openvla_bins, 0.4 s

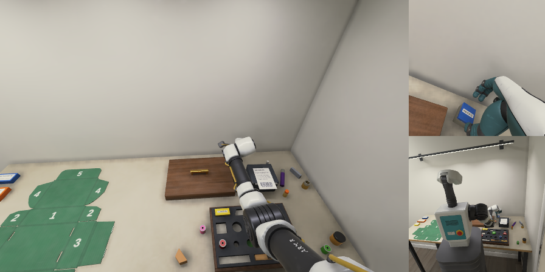R 178 93 909, 3 65 76, 16 -75 64, 51, tips 14 14 125, 24 80 125, 6 80 125, -10 40 66, -22 39 59. Base. Camera 706, 0 -77 -63

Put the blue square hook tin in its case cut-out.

128 142 140 128 128 128 137 128 128 128 128 128 128 128 128 128 128 128 128 128 128 128 128 128 128
